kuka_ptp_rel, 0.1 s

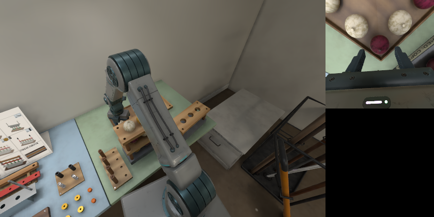R joints -12 42 3 102 -4 36 50, 562 132 81, 0 0 -100, -54 -84 0, 66. Torso joints 560. Base. Camera -4 117 771, 62 -28 -73, -41 -91 0

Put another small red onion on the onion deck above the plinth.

PTP_REL {A1 -0.07, A2 1.06, A3 -0.12, A4 0.05, A5 -0.02, A6 -1.14, A7 0.01}
